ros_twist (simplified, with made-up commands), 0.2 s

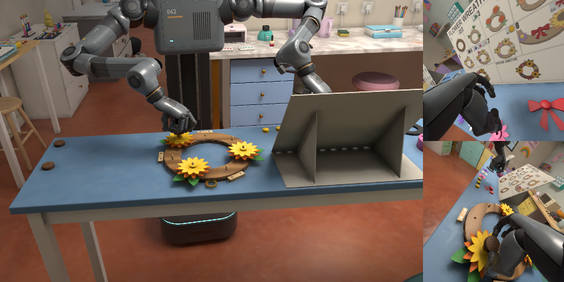R 522 -90 59, 1 0 -100, 39 92 0, 19, tips 17 22 108, 26 70 109, 6 45 63, -14 42 56. L 524 378 87, 0 0 -100, -82 -58 0, 12, tips 17 -26 107, 26 -66 109, 6 -43 75, -13 -41 67. Base. Camera 1541 -133 603, -86 13 -49, 16 99 -2

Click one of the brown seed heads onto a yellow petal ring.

right_twist: {linear: {x: 0.003, y: -0.003, z: -0.031}, angular: {x: 0.00, y: 0.00, z: 0.00}}
right_gripper: {position: 0.003}
right_thumb: {thumb_x: 0.000, thumb_y: 0.000, thumb_z: 0.000}
right_index: {index_x: 0.000, index_y: 0.000, index_z: 0.000}
right_middle: {middle_x: 0.000, middle_y: 0.000, middle_z: 0.000}
right_ring: {ring_x: 0.000, ring_y: 0.000, ring_z: 0.000}
left_twist: {linear: {x: 0.000, y: 0.000, z: 0.000}, angular: {x: 0.00, y: 0.00, z: 0.00}}
left_gripper: {position: 0.012}
left_thumb: {thumb_x: 0.000, thumb_y: 0.000, thumb_z: 0.000}
left_index: {index_x: 0.000, index_y: 0.000, index_z: 0.000}
left_middle: {middle_x: 0.000, middle_y: 0.000, middle_z: 0.000}
left_ring: {ring_x: 0.000, ring_y: 0.000, ring_z: 0.000}
cmd_vel: {linear: {x: 0.000, y: 0.000}, angular: {z: 0.00}}
